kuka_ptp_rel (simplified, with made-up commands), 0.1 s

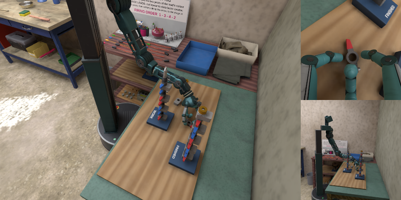R joints 40 24 62 -24 -28 158, 448 -448 20, -12 -67 -74, -96 28 -10, 40, tips 0 -28 145, 30 17 152, 19 -11 99. Torso joints 703. Base. Camera 159 -1014 842, 7 68 -73, 100 -9 2

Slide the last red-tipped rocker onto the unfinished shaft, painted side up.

PTP_REL {A1 0.01, A2 -0.07, A3 0.15, A4 0.07, A5 -0.05, A6 -0.07}
GRIP(35.3)
SET_thumb({thumb_x 0.0, thumb_y 4.8, thumb_z -0.9})
SET_index({index_x -5.2, index_y -3.1, index_z 0.9})
